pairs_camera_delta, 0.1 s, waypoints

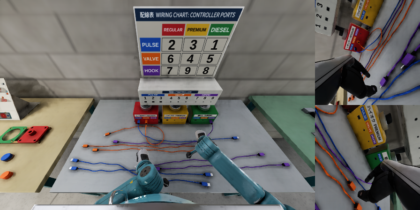R 267 222 622, 43 63 65, 1 -72 69, 16, tips 16 25 125, 15 69 125, 7 43 74. L -99 300 545, -42 65 63, 7 72 -70, 16, tips 16 -25 124, 15 -69 125, 7 -44 74. Base. Head 0 46. Camera 662, 0 -69 -72

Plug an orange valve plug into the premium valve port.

R: position x=+0 y=+7 z=+7 rotation rx=+0.0 ry=+0.0 rz=-0.1 grip=-2 thumb thumb_x=-1 thumb_y=+3 thumb_z=-1 index index_x=+0 index_y=+0 index_z=+0 middle middle_x=+0 middle_y=+0 middle_z=+0 | L: position x=+0 y=+0 z=-1 rotation rx=+0.4 ry=+0.1 rz=+0.4 grip=-1 thumb thumb_x=+1 thumb_y=-1 thumb_z=+0 index index_x=+0 index_y=+0 index_z=+0 middle middle_x=+0 middle_y=+1 middle_z=-1 | base forward=+0 left=+0 turn_left=+0.0
